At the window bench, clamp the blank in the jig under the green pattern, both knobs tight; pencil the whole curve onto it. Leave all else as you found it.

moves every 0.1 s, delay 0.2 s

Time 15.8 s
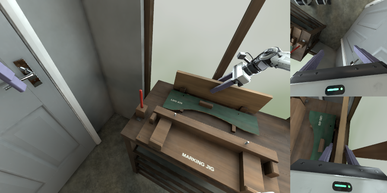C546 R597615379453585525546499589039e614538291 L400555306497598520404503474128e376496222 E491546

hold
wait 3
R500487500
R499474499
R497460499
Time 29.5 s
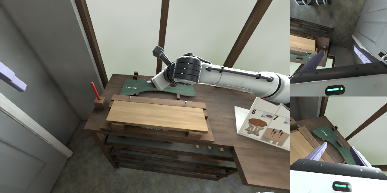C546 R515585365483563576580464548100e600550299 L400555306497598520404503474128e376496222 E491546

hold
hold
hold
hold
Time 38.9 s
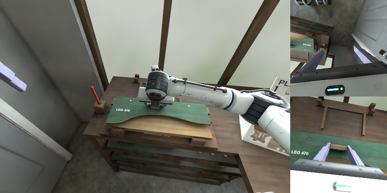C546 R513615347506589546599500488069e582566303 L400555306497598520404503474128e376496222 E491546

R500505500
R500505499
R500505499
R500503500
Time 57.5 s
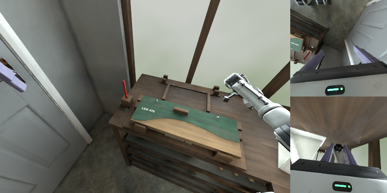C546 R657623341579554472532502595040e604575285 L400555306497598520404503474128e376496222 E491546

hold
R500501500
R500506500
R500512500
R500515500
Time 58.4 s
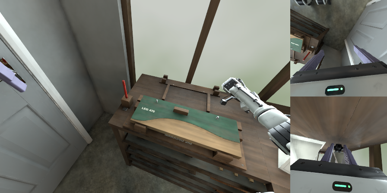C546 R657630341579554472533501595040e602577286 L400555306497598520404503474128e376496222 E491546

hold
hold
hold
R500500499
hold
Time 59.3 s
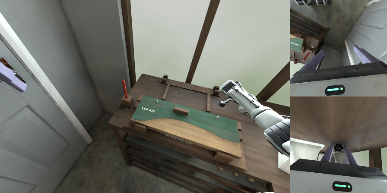C546 R657633341579555473532501595041e600578287 L400555306497598520404503474128e376496222 E491546

hold
hold
R497495501
R491487503
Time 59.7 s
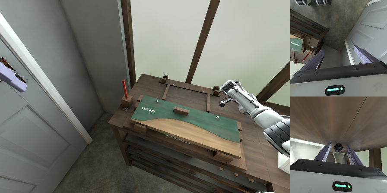C546 R657633341579555473532501595066e600578287 L400555306497598520404503474128e376496222 E491546

R486480505
R483475506
R483475506
R486479504
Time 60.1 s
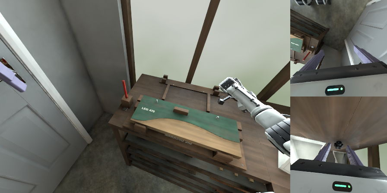C546 R653628342579555473532500595066e601577287 L400555306497598520404503474128e376496222 E491546

R490486503
hold
R499499500
hold
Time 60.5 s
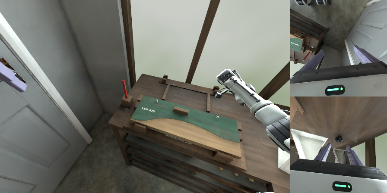C546 R647619344579555473532500595066e601575288 L400555306497598520404503474128e376496222 E491546

hold
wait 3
R501501500
hold
R500500500
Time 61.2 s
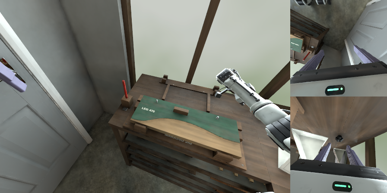C546 R647619344579555473532501595066e600575288 L400555306497598520404503474128e376496222 E491546

hold
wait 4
R501499501498498502500
R503498503495494504500
R504497504491491507500
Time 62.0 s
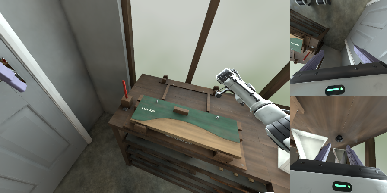C546 R647619344579555473532501595066e600575288 L400555306497598520404503474128e376496222 E491546

R505497504487488510500
R507496506484484513500
R508495507482481515500
R509494507479479517500
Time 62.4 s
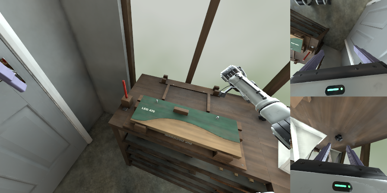C546 R649618346575561476511523597066e604572288 L400555306497598520404503474128e376496222 E491546

R509494508477477518500
R509494509478475518500
R509494509480473517500
R509493508482471517500e511483499
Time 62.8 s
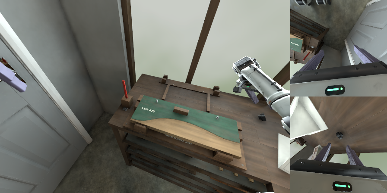C546 R653615350567571478476548584066e606567289 L400555306497598520404503474128e376496222 E491546

R508493508483471517500
R508495506483471517500
R506497503483470516500
R504498499485468515500
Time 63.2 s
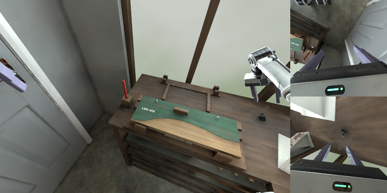C546 R656613353555582483433555549066e610560290 L400555306497598520404503474128e376496222 E491546

R502501496487467514500
R501503492488467514500
R499505490489466514500
R498505489489466514500
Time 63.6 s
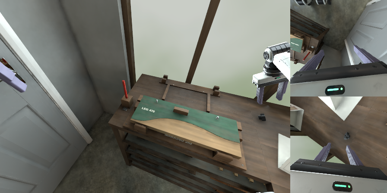C546 R658613352541590488409540492066e615556286 L400555306497598520404503474128e376496222 E491546

R498505488490466514500
R498504489493465513500
R499504489495465512500
R498504490496468511500
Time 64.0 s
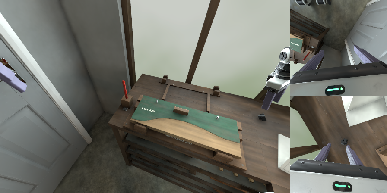C546 R657615347527596493421518442066e622555278 L400555306497598520404503474128e376496222 E491546

R498504491497471510500
R499503492497475508500
R499502493498480506500
R499502495498486505500
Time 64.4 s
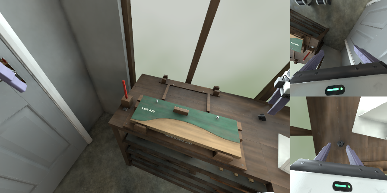C546 R657616343515599497452504412066e626554273 L400555306497598520404503474128e376496222 E491546

R500501497499491503500
R499501498499496502500
R500500499
R500500500500500500500
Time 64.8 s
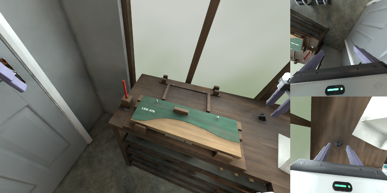C546 R656617341510599497466500406066e627554271 L400555306497598520404503474128e376496222 E491546

hold
hold
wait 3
R501513500
R502527499
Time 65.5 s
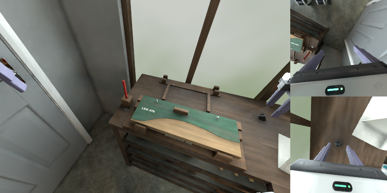C546 R656617341510599497466500406066e627554272 L400555306497598520404503474128e376496222 E491546

R502531499500499500500
R502528500
R502524500
R502520499
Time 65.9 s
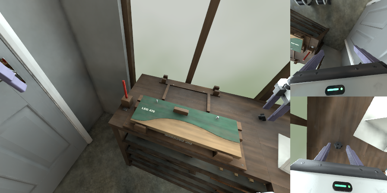C546 R657627341510599497467500406066e625558272 L400555306497598520404503474128e376496222 E491546

R501512499
hold
hold
R500499500500500500460
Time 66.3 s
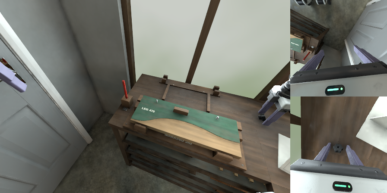C546 R658635340510599497467500406066e624560273 L400555306497598520404503474128e376496222 E491546

R500500500500500500460
R500500500500500500460
hold
R500500500500500500460
R500500500500500500490
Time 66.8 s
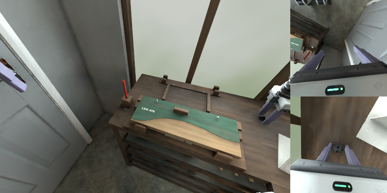C546 R657634340510599497467500406040e624560273 L400555306497598520404503474128e376496222 E491546

R500500500500500500490
R500500500500500500490
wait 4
R500486500e505490499
R499472501e507486497
R493465501500498500500
R484466503501494501500
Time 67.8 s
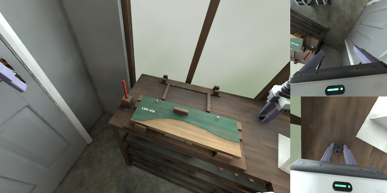C546 R658630340510599497467500406040e626556272 L400555306497598520404503474128e376496222 E491546

R475472505504487503500
R464478507507480506500
R452480509508473507500
R443480512509470507500
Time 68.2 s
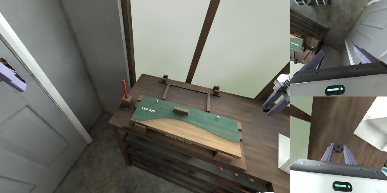C546 R651618342509600501477503403040e629553268 L400555306497598520404503474128e376496222 E491546

R438480512511469506500
R438479513513468505500
R438479513514468504500
R437480512515469503500
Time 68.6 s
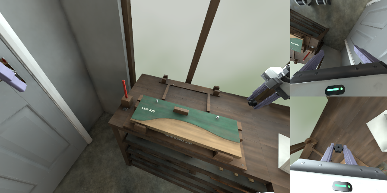C546 R624608347495598518524519405040e634547259 L400555306497598520404503474128e376496222 E491546

R436483511516469501500
R437486511517469499500
R436492510519470498500
R435496509521470496500
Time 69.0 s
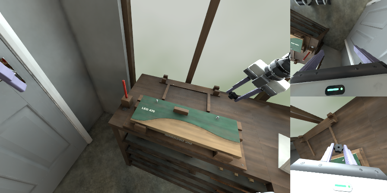C546 R597600351481592534563538433040e634547258 L400555306497598520404503474128e376496222 E491546

R435498508522470495500
R435499507522471495500
R435500507523473494500
R435500506524474493500
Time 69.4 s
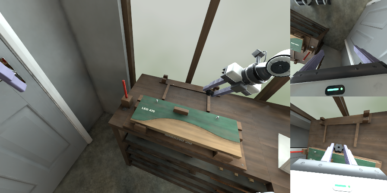C546 R572598355470582548585546475040e633550259 L400555306497598520404503474128e376496222 E491546

R435499506525476491500
R437499506526478489500
R441499506526480490500
R447499505523482491500
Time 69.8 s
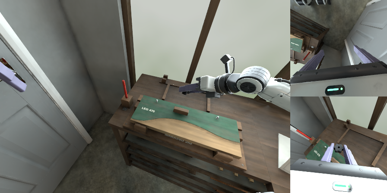C546 R544598357457567560590535526040e627562265 L400555306497598520404503474128e376496222 E491546

R460503503519486492500
R472507502515489494500
R481516501509493497500
R487522501504497499500
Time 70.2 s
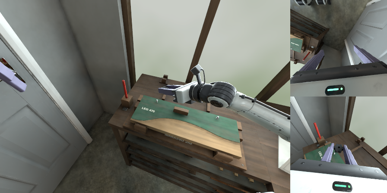C546 R519599359447550568581505559040e617576271 L400555306497598520404503474128e376496222 E491546

R493526500
R498524500
R500515500
hold
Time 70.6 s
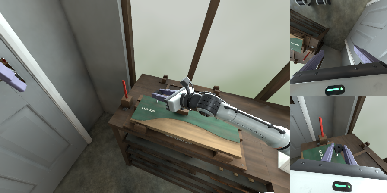C546 R514608359445547569578500563040e613581270 L400555306497598520404503474128e376496222 E491546

R501501500
hold
hold
hold
hold
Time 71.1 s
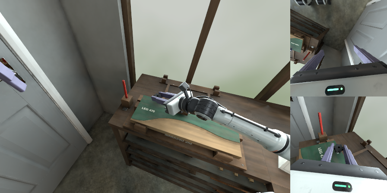C546 R514611359445547569578500562040e613581270 L400555306497598520404503474128e376496222 E491546

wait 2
R500502501
R500504501
R500505500
R500505500
R499505500
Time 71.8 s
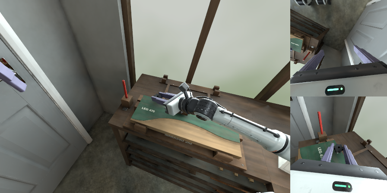C546 R514612360445547569578500562040e613582269 L400555306497598520404503474128e376496222 E491546

R500506500
R500504500
R500503500
R500500500500500500500
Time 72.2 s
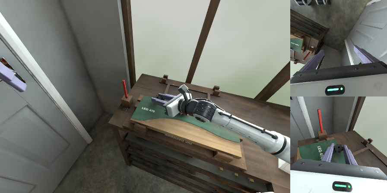C546 R514615359444547569578500563040e613582269 L400555306497598520404503474128e376496222 E491546

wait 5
R500500500500500500515
R501500501
hold
hold
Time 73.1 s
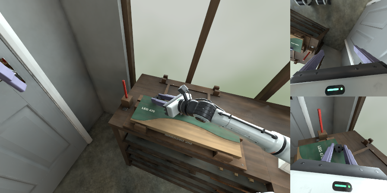C546 R514615359444547569578500563040e613582269 L400555306497598520404503474128e376496222 E491546

hold
R505495493
R512489485500500500505
R521485482498502500500
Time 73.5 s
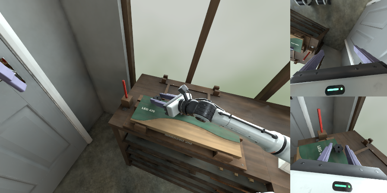C546 R514615360444547569578500563055e613582269 L400555306497598520404503474128e376496222 E491546

R529483483495505500500
R540480489491508502500
R549479495487512503500
R554478498484514503500
